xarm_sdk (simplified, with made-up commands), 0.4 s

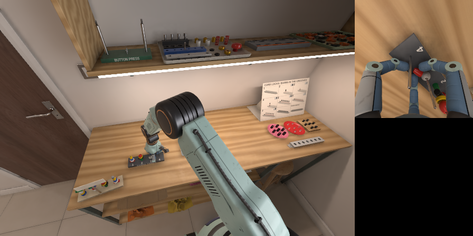R 483 272 17, -2 4 -100, -44 90 4, 23, tips 0 -20 133, 17 10 133, -17 10 132. Base. Camera 49 197 774, 70 -11 -71, -16 -99 0
arm.set_servo_cartesian([483.0, 271.9, 17.2, 177.8, 0.0, -154.0])
arm.set_gripper_position(138)
arm.move_thumb(0.0, -19.8, 132.6)
arm.move_index(17.0, 10.0, 132.5)
arm.move_middle(-16.6, 9.8, 132.4)
base.move(0.0, 0.0, 0.0)

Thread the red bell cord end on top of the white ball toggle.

arm.set_servo_cartesian([482.9, 272.3, 17.2, 177.8, 0.1, -154.0])
arm.set_gripper_position(74)
arm.move_thumb(0.0, -13.8, 132.6)
arm.move_index(13.0, 6.9, 132.5)
arm.move_middle(-12.6, 6.8, 132.4)
base.move(-0.1, -0.1, 0.0)
